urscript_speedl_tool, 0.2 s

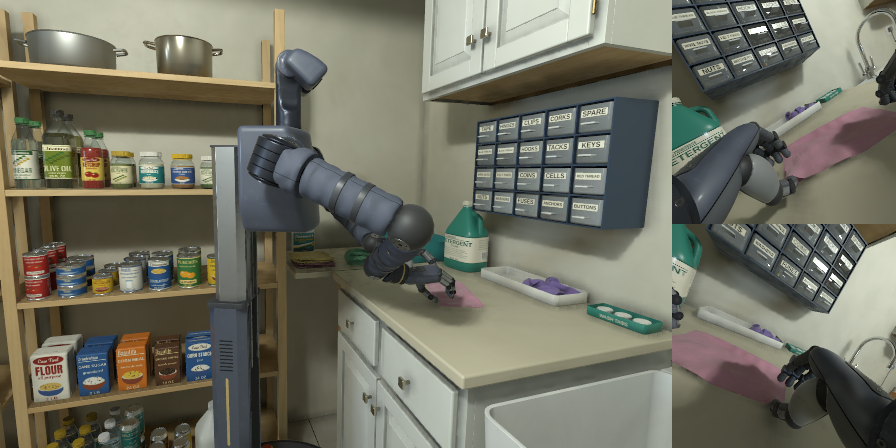R 310 351 1081, 57 80 18, 82 -57 -8, 27, tips 15 26 124, 21 68 125, 4 68 125, -13 68 122, -28 70 109. L 321 349 1290, 53 80 -29, -82 57 8, 27, tips 15 -26 124, 21 -68 126, 4 -68 125, -13 -68 122, -27 -70 109. Base. Camera 1286, 0 13 99, 100 -1 0

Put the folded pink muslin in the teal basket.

speedl(in_tool([-0.006, -0.048, -0.060, 0.00, 0.00, 0.00]), a=5) # right
rq_move(184) # right
set_thumb([0.000, 0.000, 0.000]) # right
set_index([0.000, 0.000, 0.000]) # right
set_middle([0.000, 0.000, 0.000]) # right
set_ring([0.000, 0.000, 0.000]) # right
set_little([0.000, 0.000, 0.000]) # right
speedl(in_tool([-0.001, 0.045, -0.059, 0.00, 0.00, 0.00]), a=5) # left
rq_move(183) # left
set_thumb([0.000, 0.000, 0.000]) # left
set_index([0.000, 0.000, 0.000]) # left
set_middle([0.000, 0.000, 0.000]) # left
set_ring([0.000, 0.000, 0.000]) # left
set_little([0.000, 0.000, 0.000]) # left
set_base([0.000, 0.000, 0.00])
